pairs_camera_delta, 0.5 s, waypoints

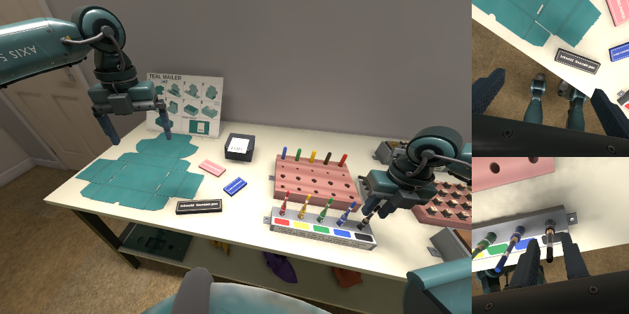R 357 141 450, 0 77 64, 98 13 -16, 28. L -226 -50 422, 0 77 64, 98 -12 14, 110. Base. Camera 512, 0 -77 -64

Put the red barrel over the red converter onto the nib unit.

R: position x=+1 y=-39 z=-19 rotation rx=+0.1 ry=+4.9 rz=+4.1 | L: position x=+0 y=+0 z=+0 | base forward=+0 left=+0 turn_left=+0.0
